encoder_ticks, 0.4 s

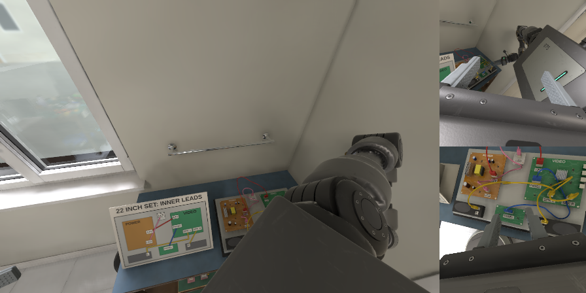R joints -57 82 -65 130 78 -17 54, 107 -498 204, 60 -10 -79, -21 -98 -3, 44. L joints 40 52 -16 140 -43 37 -66, 309 128 604, -26 -96 -7, -90 21 38, 110. Torso joints 927. Base. Head -46 38. Camera 110 -62 856, 55 -57 -61, -72 -70 0
1403,2985,1307,3523,2931,1857,2666,44,2506,2645,1868,3645,1556,2474,1292,110,927,0,0,2048,1528,2479

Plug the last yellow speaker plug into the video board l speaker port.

done
